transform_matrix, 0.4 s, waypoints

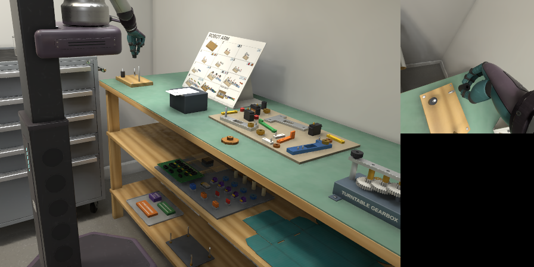R 491 611 993, 1 1 -100, 77 64 2, 13, tips 15 32 125, 23 60 125, 6 61 126, -10 43 56, -22 42 51. Base. Camera -315 -1199 1301, 53 77 -36, 83 -55 4
matrix: -0.639 0.769 0.011 0.491 0.769 0.639 0.012 0.611 0.002 0.016 -1.000 0.993; gripper: 0.013; thumb: 0.015 0.032 0.125; index: 0.023 0.060 0.125; middle: 0.006 0.061 0.126; ring: -0.010 0.043 0.056; little: -0.022 0.042 0.051
base: 0.000 0.000 0.000

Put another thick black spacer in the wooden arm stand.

matrix: -0.647 0.763 0.014 0.489 0.763 0.646 0.019 0.618 0.006 0.023 -1.000 0.953; gripper: 0.000; thumb: 0.014 0.044 0.121; index: 0.023 0.056 0.123; middle: 0.006 0.055 0.123; little: -0.021 0.041 0.052
